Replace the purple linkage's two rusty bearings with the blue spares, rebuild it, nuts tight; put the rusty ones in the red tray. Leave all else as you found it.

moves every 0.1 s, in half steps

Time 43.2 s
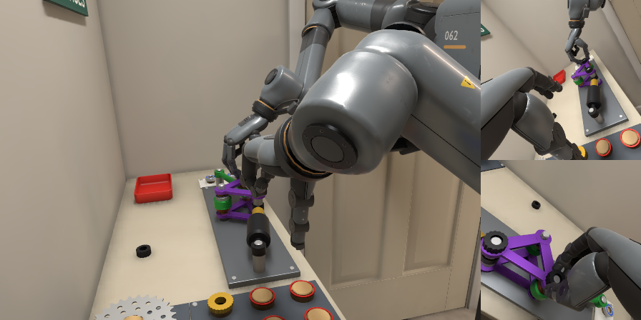C517 R497570452500600500403500474018t522526623i525563625m506558624r486542557e564477524 L508548358487594532536534413096t517513622i529394623m506393625r487460567e597552311

R502500494500462500500
R502500494500460500500
R502500494501460498500t496537484i498476490e506498502
R503500497501472498500
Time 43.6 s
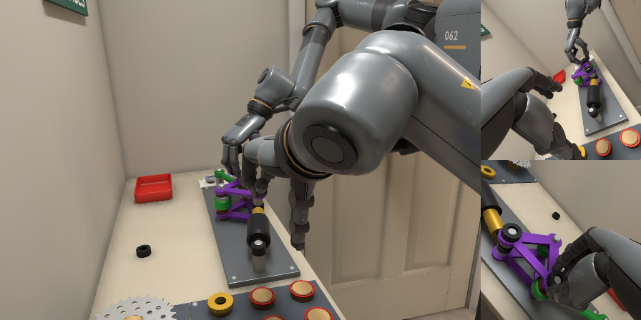C517 R497570451500600500414500449019t516525623i525561625m506560625r486543556e566477526 L508549358487594532536534413096t517513622i529394623m506393625r487460567e597552311

hold
hold
Rt507537485i498479491m500480489
Rt507534488i499481493m500482491
Rt503516496i499491497m500492496
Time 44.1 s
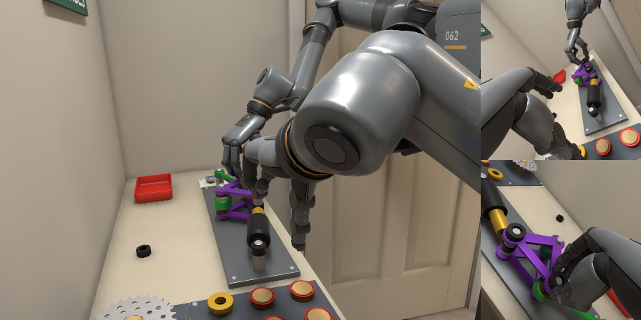C517 R497570451500600500416500446019t512525623i525560625m506561625r486543556e566476526 L508548357487594532537534413096t517513622i529394623m506393625r487460567e598552311

Rt499500500i500501500m500500501 L499500502
Rt500499500m500501500
Rt500499500i500502500m500502500
Rt500499500i500502500m500502500
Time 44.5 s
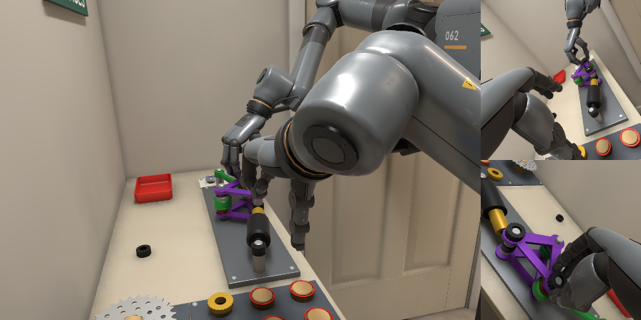C517 R497570451500600500415500447024t512523623i525563625m506564625r486543556e566476526 L508549358487594532536534413096t517513622i529394623m506393625r487460567e597552311

Rt500497499i500503499m500503499 L500500500
Rt502493500i501511499m500510499r500498504
Rt503493500i502516499m500512500r500497506
Rt503497501i501511500m500509500r500498508
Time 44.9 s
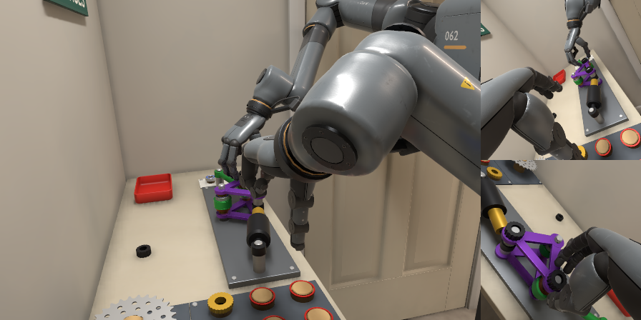C517 R497570451500600500415500447043t514516623i526576624m506574625r487540561e567476526 L508549358487594532536534413096t517513622i529394623m506393625r487460567e597552311

Rt502500500i500503500
Rt502501500r500500504
Ri500498500
R500500500500528500500r500500502
